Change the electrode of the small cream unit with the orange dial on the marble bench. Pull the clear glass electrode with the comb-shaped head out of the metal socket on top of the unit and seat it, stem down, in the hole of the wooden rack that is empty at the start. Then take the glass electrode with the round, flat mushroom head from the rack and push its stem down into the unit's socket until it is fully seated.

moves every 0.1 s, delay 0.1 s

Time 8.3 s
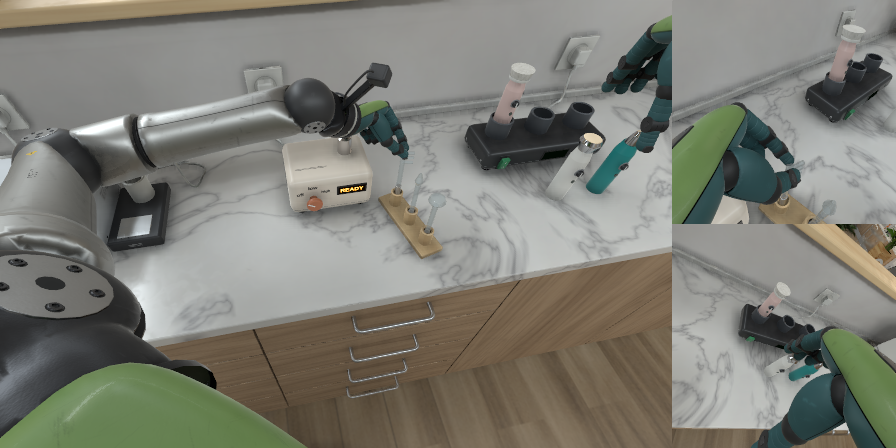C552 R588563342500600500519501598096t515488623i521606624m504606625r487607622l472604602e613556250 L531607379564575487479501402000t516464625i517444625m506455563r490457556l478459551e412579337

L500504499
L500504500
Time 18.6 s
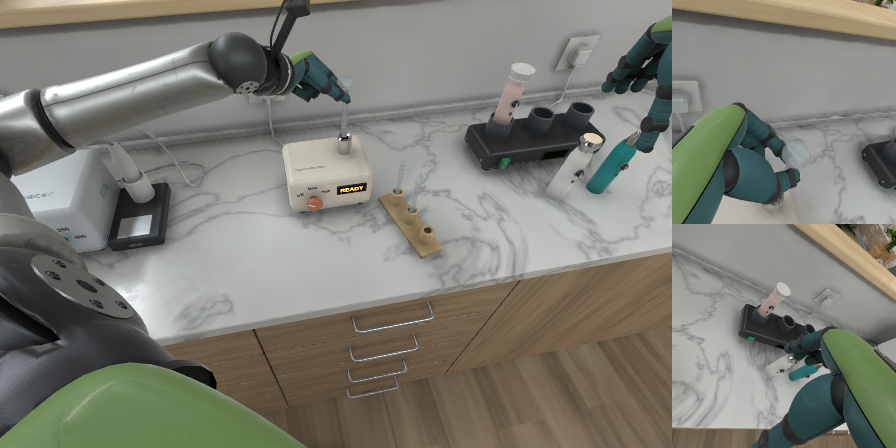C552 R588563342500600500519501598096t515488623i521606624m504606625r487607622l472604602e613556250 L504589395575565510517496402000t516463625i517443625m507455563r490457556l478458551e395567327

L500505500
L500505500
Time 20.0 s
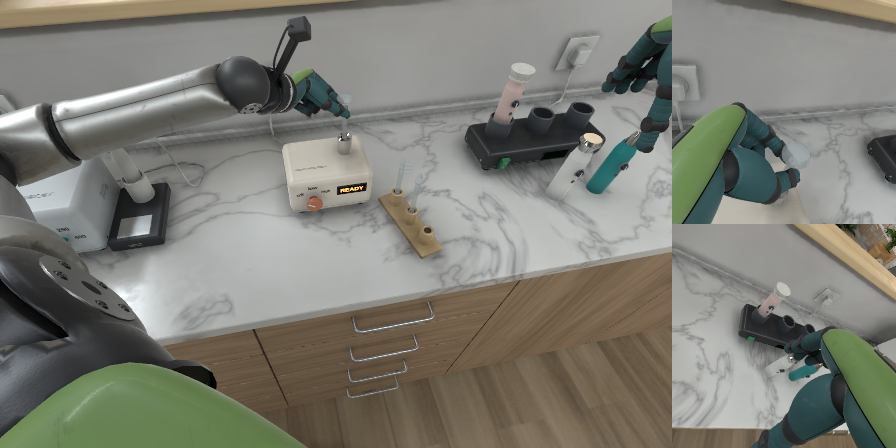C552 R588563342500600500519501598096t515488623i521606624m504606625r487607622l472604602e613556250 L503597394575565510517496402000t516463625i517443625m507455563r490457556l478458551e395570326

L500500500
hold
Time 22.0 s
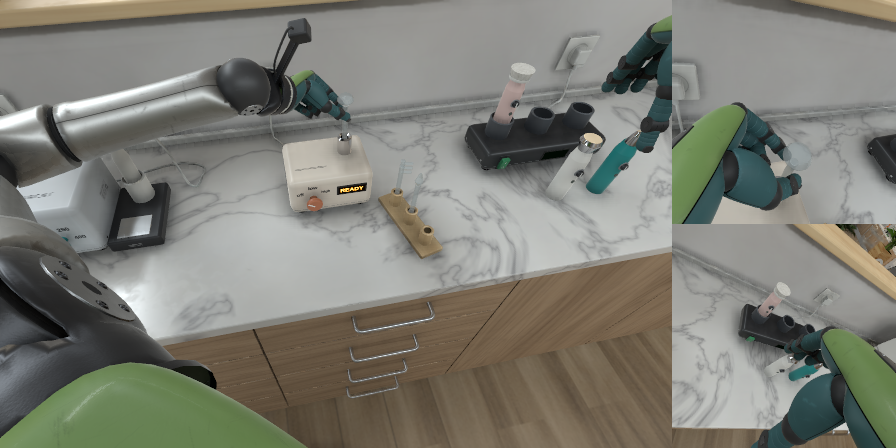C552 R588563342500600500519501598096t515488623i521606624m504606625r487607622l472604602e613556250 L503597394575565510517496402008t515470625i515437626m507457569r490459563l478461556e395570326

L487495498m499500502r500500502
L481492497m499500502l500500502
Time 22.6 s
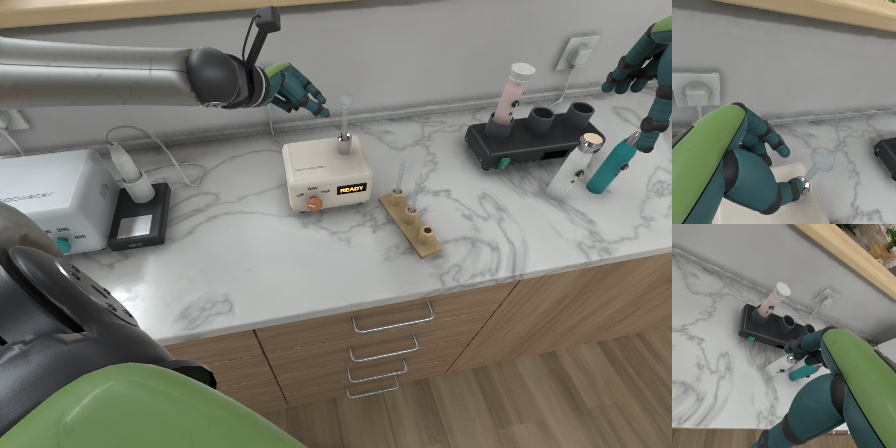C552 R588563342499600499519501598096t515488623i521606624m504606625r487607622l472604602e613556250 L493591392575565510516496401014t515474625i515433626m506457573r490460566l478461559e390537321

L479481476e494461469
L487486480e496474476
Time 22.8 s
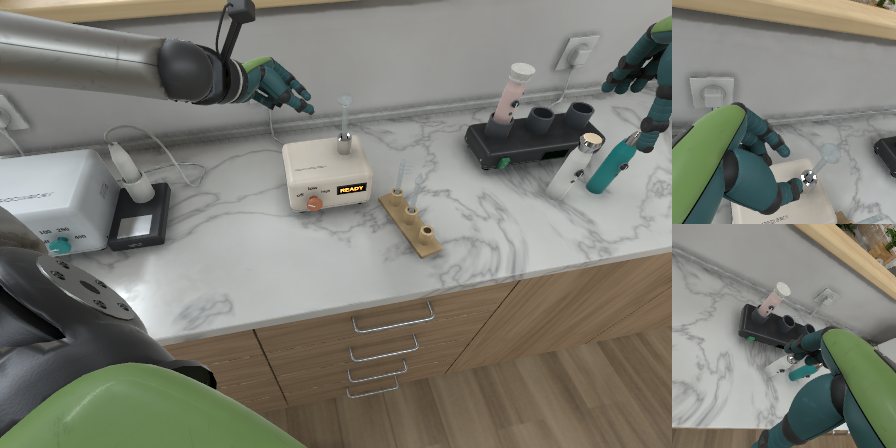C552 R588563342499600500519501598096t515488623i521606624m504606625r487607622l472604602e613556250 L485585385575565510517496401014t515474625i515432626m506457574r490460566l478461559e387520311

L492491487
L496496494500500500500
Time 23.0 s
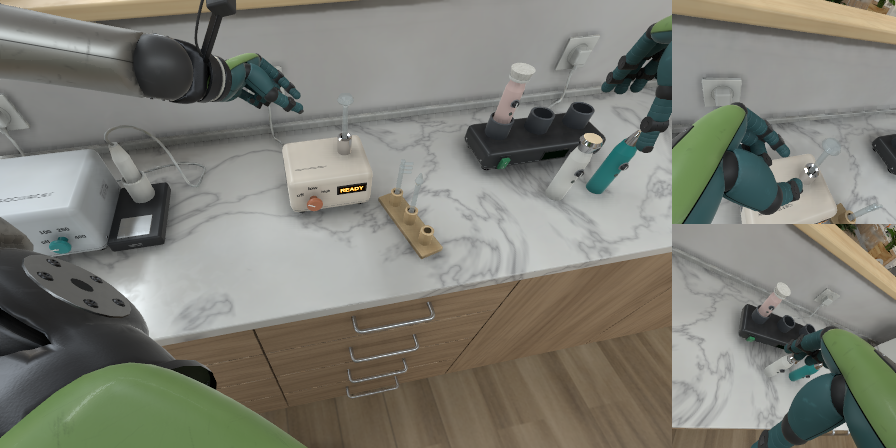C552 R588563342499600500519501598096t515488623i521606624m504606625r487607622l472604602e613556250 L483583381575565510517496401014t515474625i515432626m506457574r490460566l478461559e387517307

L499498498
L500500499
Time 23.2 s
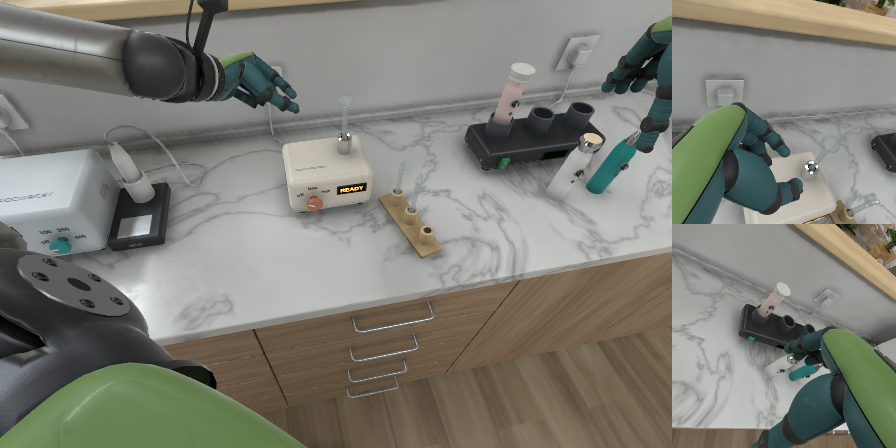C552 R588563342499600500519501598096t515488623i521606624m504606625r487607622l472604602e613556250 L482582380575565510517496402014t515474625i515432626m506457574r490460566l478461559e386516306

hold
hold
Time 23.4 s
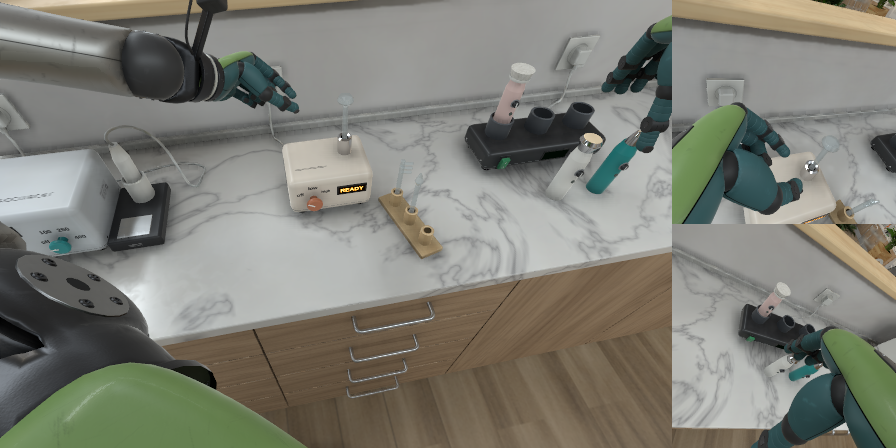C552 R588563342500600500519501598096t515488623i521606624m504606625r487607622l472604602e613556250 L482582380575565510517496402014t515474625i515432626m506457574r490460566l478461559e386516306

hold
hold
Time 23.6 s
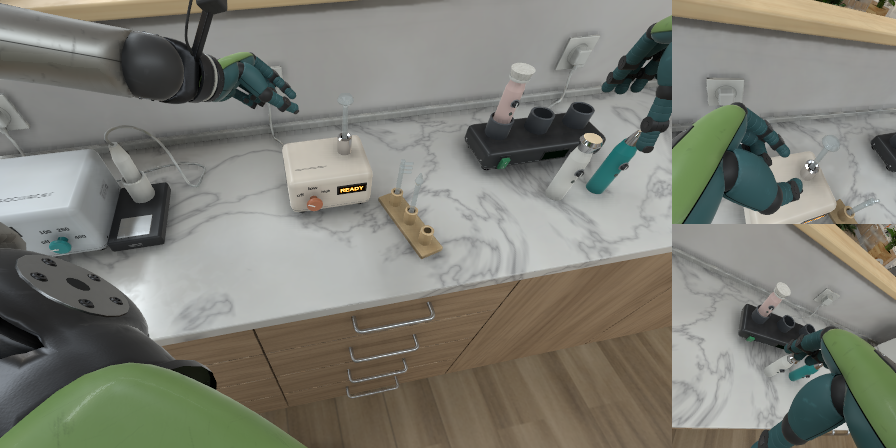C552 R588563342500600500519501598096t515488623i521606624m504606625r487607622l472604602e613556250 L482582380575565510517496401014t515474625i515432626m506457574r490460566l478461559e386516306

hold
hold
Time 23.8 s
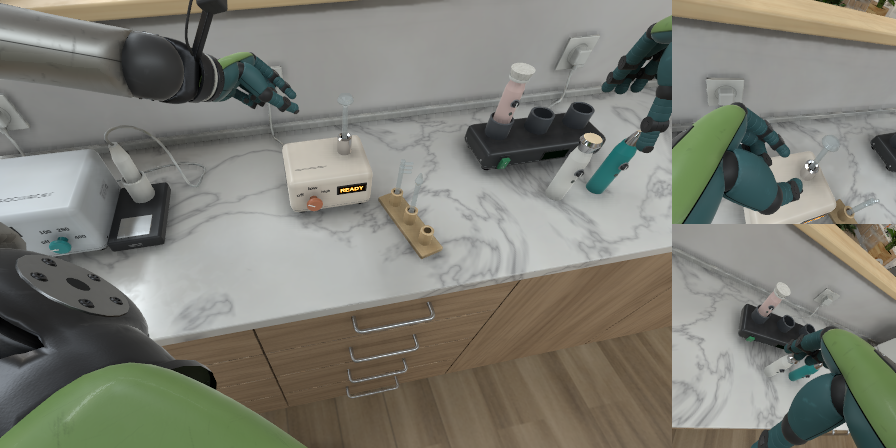C552 R588563342500600500519501598096t515488623i521606624m504606625r487607622l472604602e613556250 L482582380575565510517496401014t515474625i515432626m506457574r490460566l478461559e386516306

hold
hold
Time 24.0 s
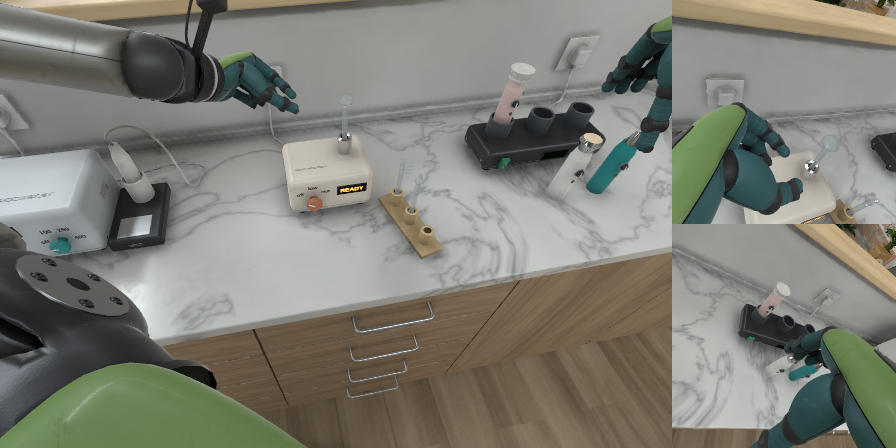C552 R588563342500600500519501598096t515488623i521606624m504606625r487607622l472604602e613556250 L482582380575565510517496401014t515474625i515432626m506457574r490460566l478461559e386516306

done
